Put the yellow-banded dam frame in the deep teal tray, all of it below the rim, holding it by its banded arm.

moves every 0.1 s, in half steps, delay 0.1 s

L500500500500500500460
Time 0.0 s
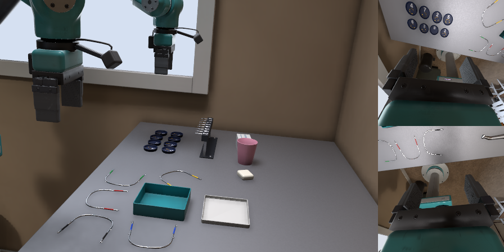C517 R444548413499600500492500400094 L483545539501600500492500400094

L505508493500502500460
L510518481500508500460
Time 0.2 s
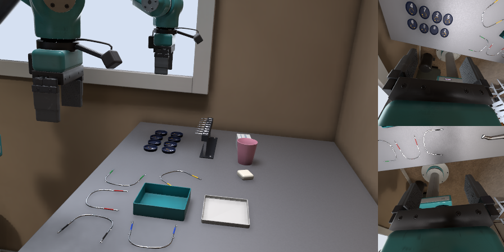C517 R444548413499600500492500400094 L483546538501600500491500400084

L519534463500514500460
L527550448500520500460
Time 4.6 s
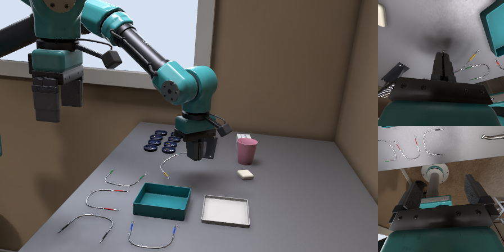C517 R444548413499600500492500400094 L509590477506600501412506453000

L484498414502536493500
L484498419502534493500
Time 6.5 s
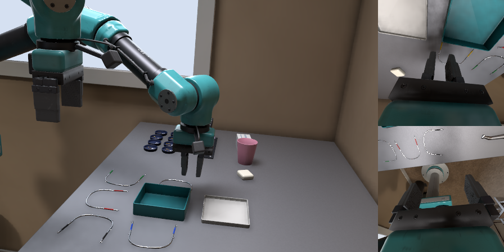C517 R444548413499600500492500400094 L507594462500600500401500514024

hold
L501500502
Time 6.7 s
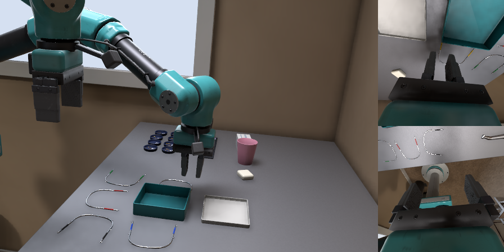C517 R444548413499600500492500400094 L507594462500600500401500514024

hold
hold
L500512500
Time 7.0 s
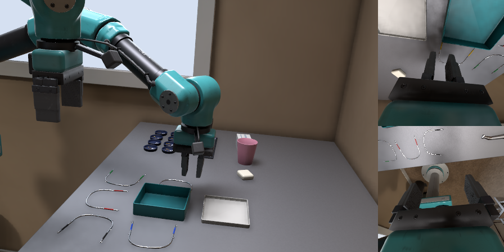C517 R444548413499600500492500400094 L507594462500600500401500514024

L500528500
L498544501500502500500
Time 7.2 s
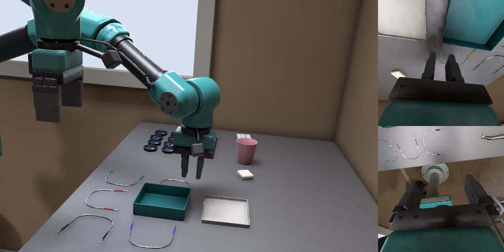C517 R444548413499600500492500400094 L508597462500600500401500514024

L498550501
L500546500
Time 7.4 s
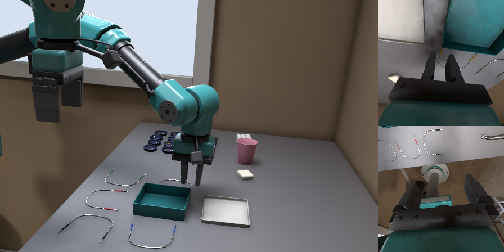C517 R444548413499600500492500400094 L507603462500600500401500515024

L500532500
L500522500
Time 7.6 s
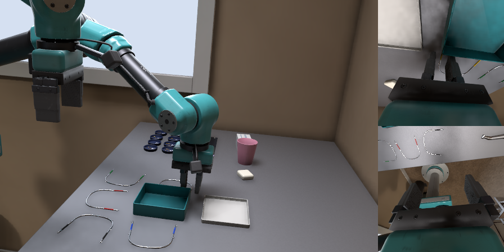C517 R444548413499600500492500400094 L508606462500600500401500515024

L500516500
hold
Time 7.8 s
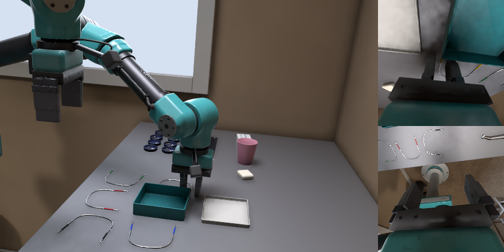C517 R444548413499600500492500400094 L508608462500600500401500515024

L500504500500500500476
hold
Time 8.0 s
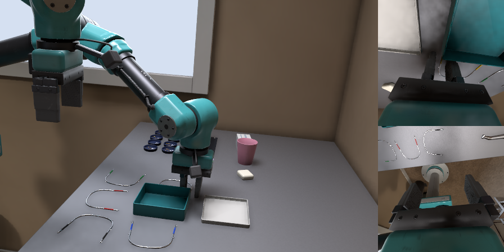C517 R444548413499600500492500400094 L508608462500600500401500515023

hold
L497504500
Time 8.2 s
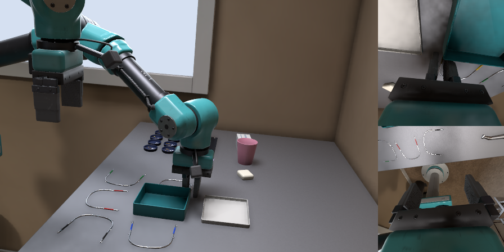C517 R444548413499600500492500400094 L508608462500600500401500515003

hold
hold
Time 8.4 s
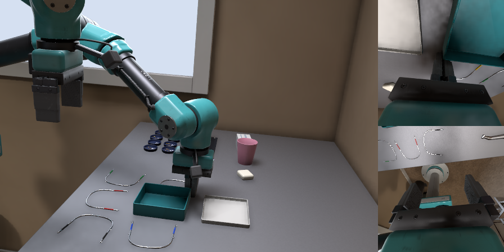C517 R444548413499600500492500400094 L508608462501600500401501515002

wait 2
L497490503
L497472505
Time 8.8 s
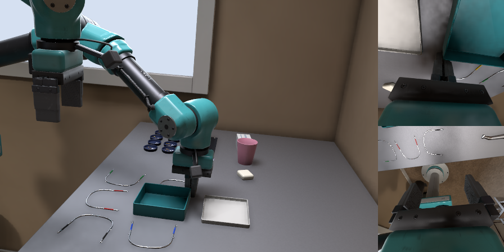C517 R444548413499600500492500400094 L508608462500600500401500515002

L500452506
L500444500
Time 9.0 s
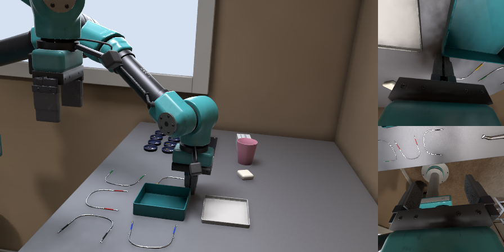C517 R444548413499600500492500400094 L507604463500600500401500515002

L500436487500498497500
L494438471500498494500
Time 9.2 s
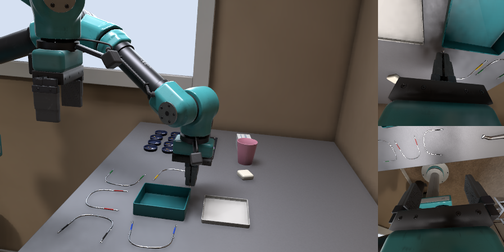C517 R444548413499600500492500400094 L507597462500600500401500515002

L487458445498496488500
L482484423498492486500
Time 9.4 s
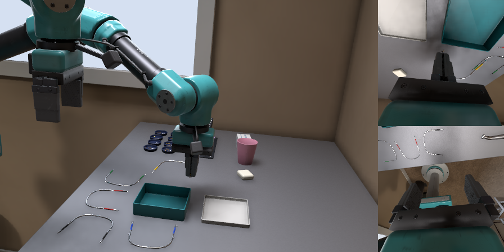C517 R444548413499600500492500400094 L506591458503600500401503514002

L483498418500492484500
L484502422499492483500
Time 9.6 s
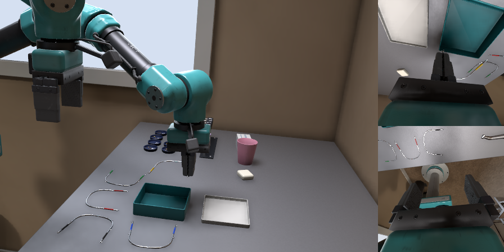C517 R444548413499600500492500400094 L504590449509600500401509510002

L486512441498494488500
L490518464499496493500
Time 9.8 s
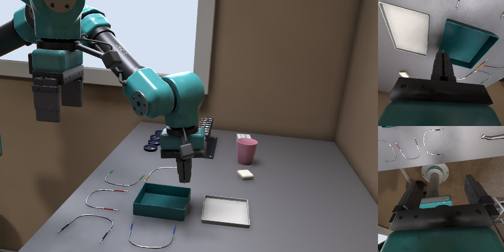C517 R444548413499600500492500400094 L502590441515599499401515508002

L497516484
L499508493499500498500
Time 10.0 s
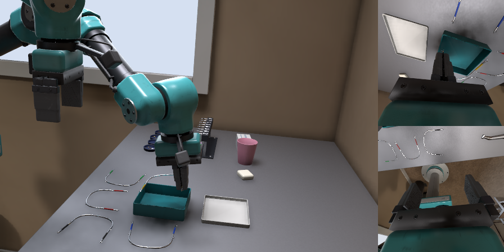C517 R444548413499600500492500400094 L502593438517599499402517506002

hold
hold
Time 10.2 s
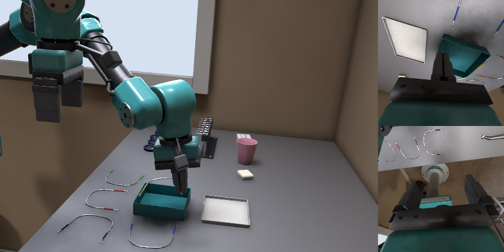C517 R444548413499600500492500400094 L502593437517598499402517506002

hold
L498516501
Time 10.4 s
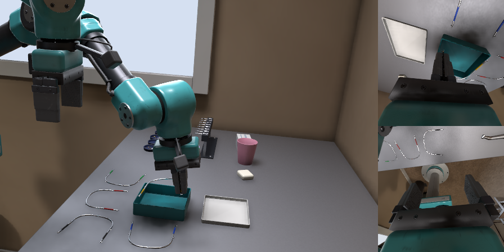C517 R444548413499600500492500400094 L502593437517598499402517506002

L497532503
L497538503
